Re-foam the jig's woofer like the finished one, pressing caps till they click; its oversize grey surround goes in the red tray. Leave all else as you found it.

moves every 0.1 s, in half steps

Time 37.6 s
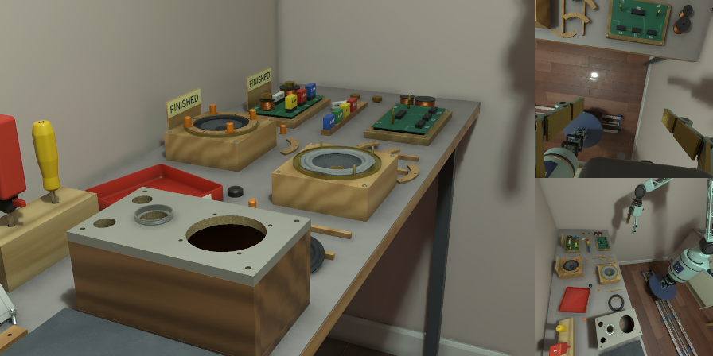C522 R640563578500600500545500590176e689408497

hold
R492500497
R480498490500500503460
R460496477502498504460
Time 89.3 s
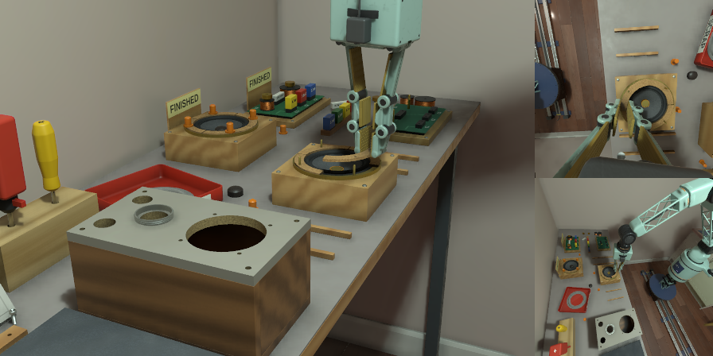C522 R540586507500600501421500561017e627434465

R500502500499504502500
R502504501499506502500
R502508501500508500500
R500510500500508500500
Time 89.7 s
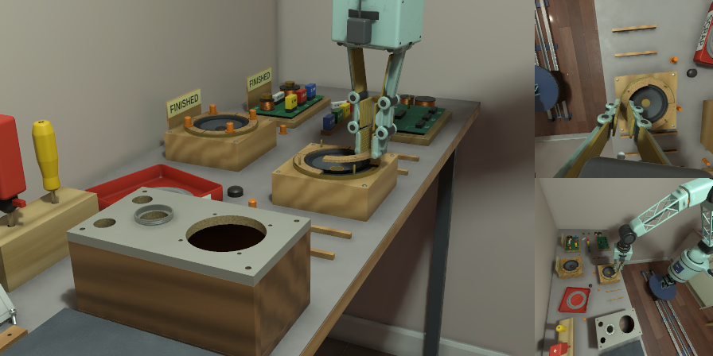C522 R540587508500600500423499564017e627434465

R500514500500506500500
R502516501
R500518500500502500500
R500516500
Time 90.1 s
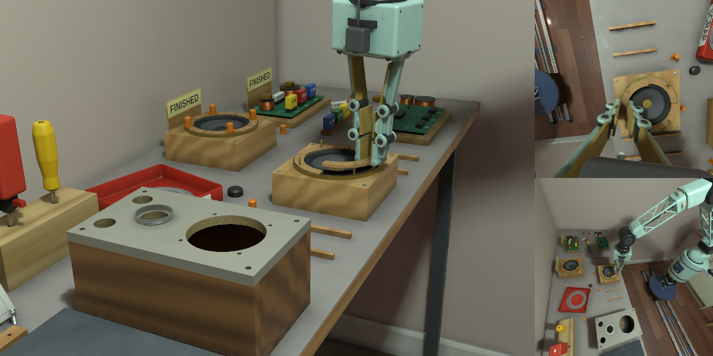C522 R540591507500600500425500567017e625436466

R500512500
R500506500
R500504500
hold
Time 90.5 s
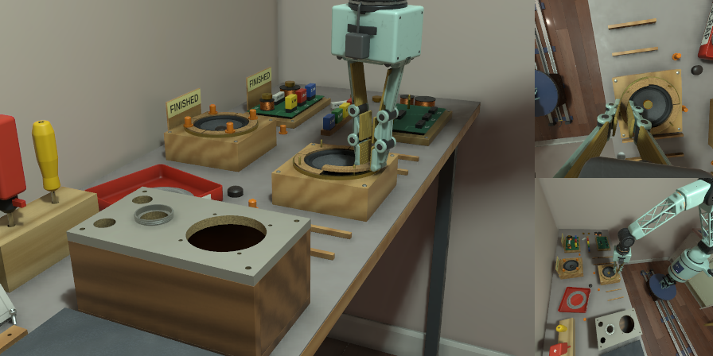C522 R540593507500600500426500567017e625436466

hold
R500496500
R500490500
R500482500
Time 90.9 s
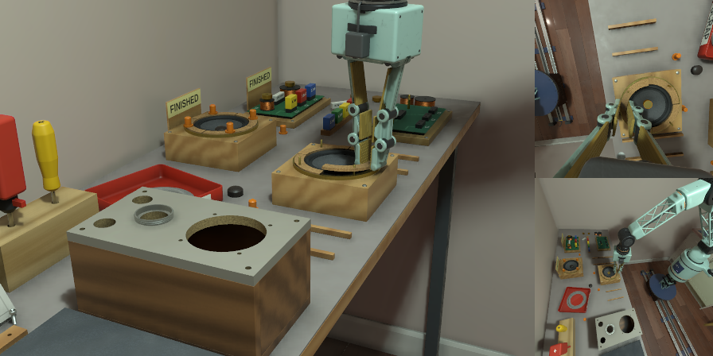C522 R540592507500600500426500567017e625436466

R499476502
R499472502
R500474500
R501480498
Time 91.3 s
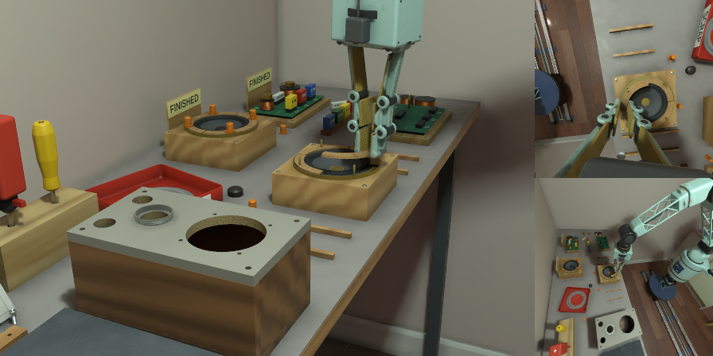C522 R540586508499600500426499567017e627433465

R500488500
hold
hold
hold
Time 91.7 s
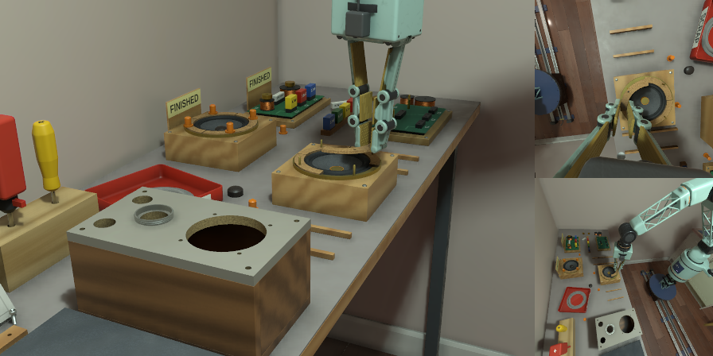C522 R540584508500600500426500567017e628433465

R500498500
hold
R501500498
R501506498
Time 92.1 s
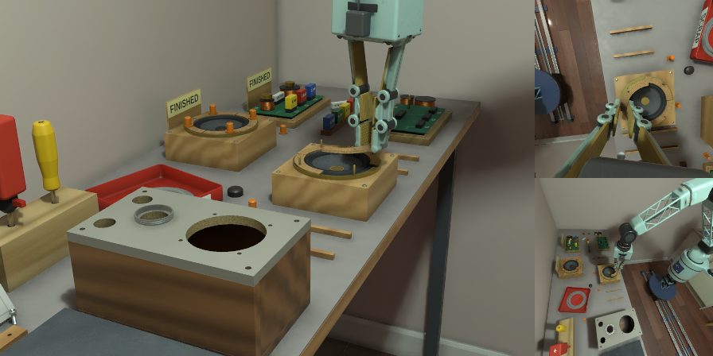C522 R540584507500600500426500567017e628432465

R500510500
R500512500
R500508500
hold
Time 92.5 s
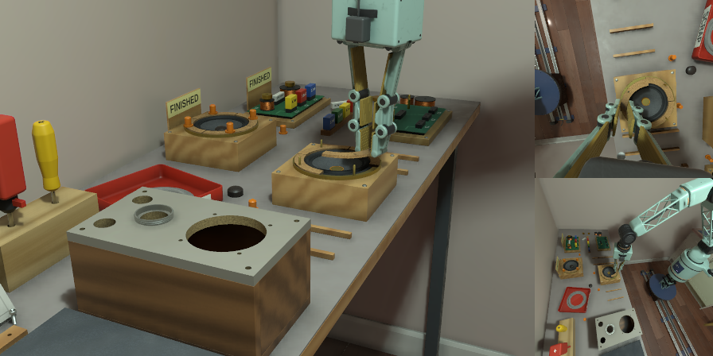C522 R540586507500600500426500567017e627433465

hold
R500502500
R500504500503500500500
R500508500505502496500
R500510497505502496500
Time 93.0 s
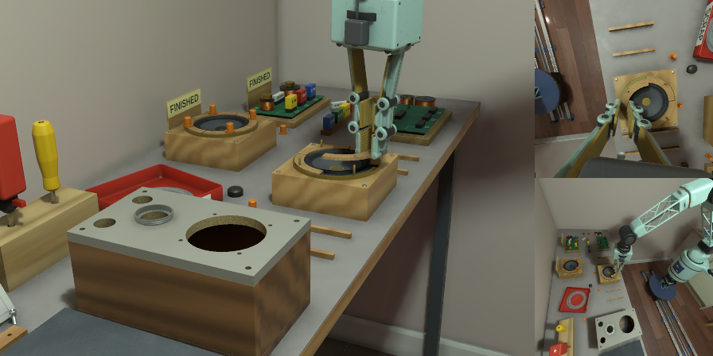C522 R540587507501600502426499567017e626434464

R498516499
R500516500501500498500
R500516500
R500514500
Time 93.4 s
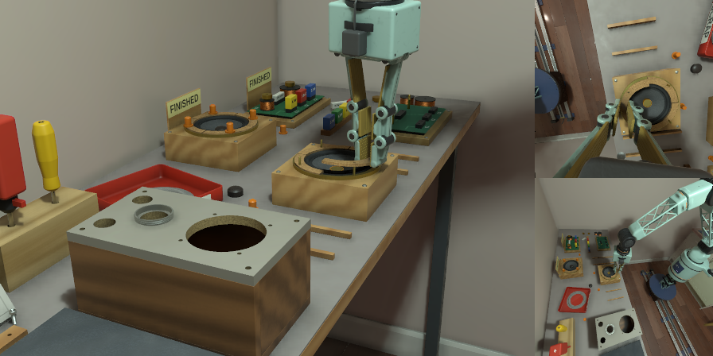C522 R540591507502600503426499567017e624436464

R500512500
R500508500
hold
hold
R500496500
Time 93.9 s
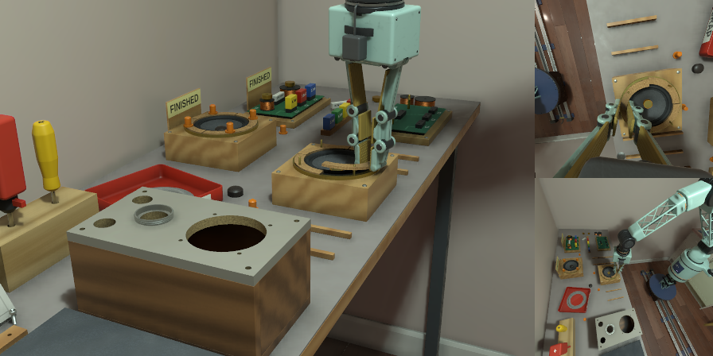C522 R540592507502600503426499567017e624437465

R500492500
R500482500
R500476500
R500472500
